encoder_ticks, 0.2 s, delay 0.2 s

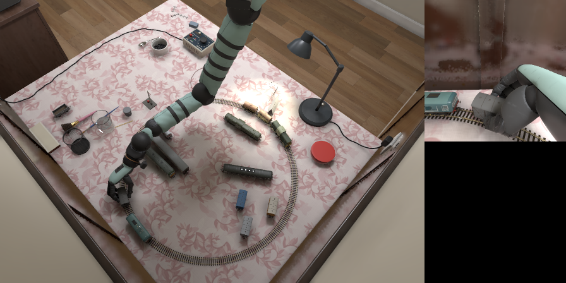R joints 42 22 70 -20 -32 42, 575 -353 42, 58 20 -79, 56 -81 20, 27, tips 15 25 124, 22 68 125, 5 67 125, -12 65 122, -31 63 109. Torso joints 325. Base. Camera 861 57 1191, -46 -8 -88, -19 98 1
2526,2293,2844,1823,1682,2530,27,15,25,124,22,68,125,5,67,125,-12,65,122,-31,63,109,325,0,0,2048

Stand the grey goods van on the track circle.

2523,2285,2849,1830,1689,2524,13,16,41,120,21,61,123,5,64,124,-12,62,121,-32,63,109,325,0,0,2048
